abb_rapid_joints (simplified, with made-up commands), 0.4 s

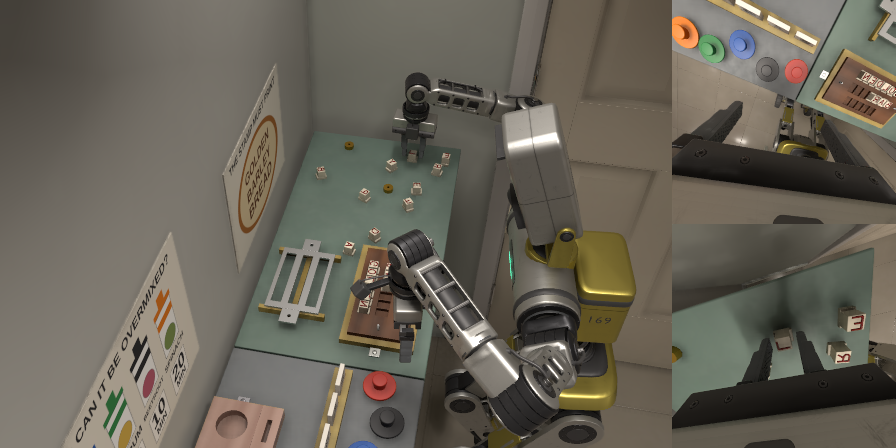R joints 117 96 -104 99 89 -103 102, 322 -525 30, 0 0 -100, -99 16 0, 35. L joints 155 50 -117 106 -45 104 -124, 325 229 242, 0 0 -100, 7 -100 0, 110. Torso joints 368. Base. Camera 345 1084 1382, 8 -70 -71, -99 -10 -2
T_ROB_R: MoveAbsJ [117.1,96.0,-104.3,98.8,89.3,-103.1,102.3], v10, fine, tool0;
T_ROB_R: g_MoveTo 34.8;
T_ROB_L: MoveAbsJ [155.1,49.7,-117.1,106.3,-45.4,104.2,-124.0], v10, fine, tool0;
T_ROB_L: g_MoveTo 110.0;
Set_torso [367.8];
Set_base [0.0,0.0,0.0];

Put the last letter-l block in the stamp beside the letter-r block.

T_ROB_R: MoveAbsJ [116.6,96.2,-104.7,98.9,89.2,-102.2,102.2], v20, fine, tool0;
T_ROB_R: g_MoveTo 0.0;
